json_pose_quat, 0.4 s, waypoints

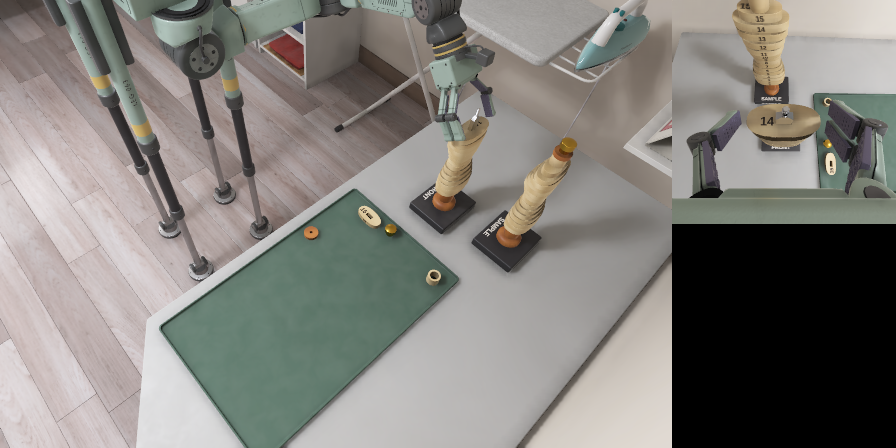R 774 308 285, 64 -3 -77, 0 -100 3, 104. Base. Camera 1085 -377 937, -40 40 -83, 67 74 4
{"arm": {"position": [0.774, 0.308, 0.285], "rotation": [0.016, 0.940, 0.006, 0.342], "gripper": 0.104}, "base": [0.000, 0.000, 0.000]}

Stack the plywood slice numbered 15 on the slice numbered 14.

{"arm": {"position": [0.721, 0.299, 0.290], "rotation": [0.003, 0.939, 0.040, 0.342]}}
